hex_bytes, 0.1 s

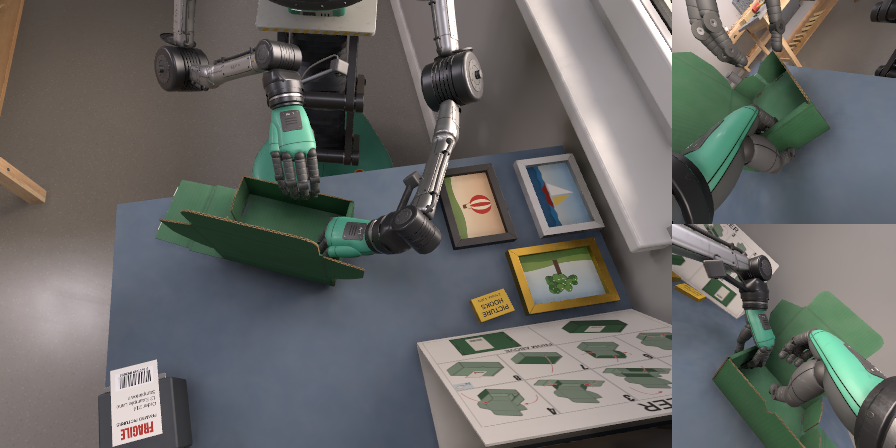R -51 672 376, 8 89 -44, 17 -45 -88, 44, tips 15 17 124, 22 75 125, 4 76 125, -12 77 122, -28 79 109. L 11 784 295, -8 100 1, 96 8 -26, 4, tips 18 -37 123, 20 -56 124, 4 -56 123, -12 -56 121, -28 -57 109. Base. Camera 1626, 0 92 40, 100 0 0

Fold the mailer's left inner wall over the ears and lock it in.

7077B17C17CA8637639C88008508008007D88008007EF800800800800800800800800800800800800800FFF800800800800800800800800800800800800800800800800800800
